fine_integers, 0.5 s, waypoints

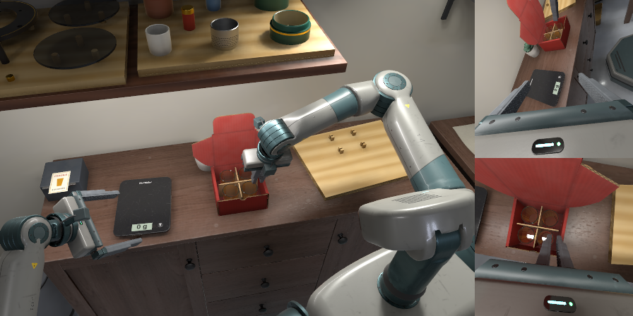R 567 -16 103, 33 -2 -94, -23 -97 -6, 13. L 544 384 179, 34 -67 -66, -92 -10 -38, 128. Base. Camera -77 363 961, 63 -30 -72, -44 -90 -1
56721,-1626,10256,-30519,3766,-5243,1315,54392,38406,17917,18271,-19397,11664,12800,0,0,0

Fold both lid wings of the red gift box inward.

58100,-7995,14570,-30105,-5489,-4292,1315,54439,38331,17917,18281,-19415,11659,12800,0,1,0
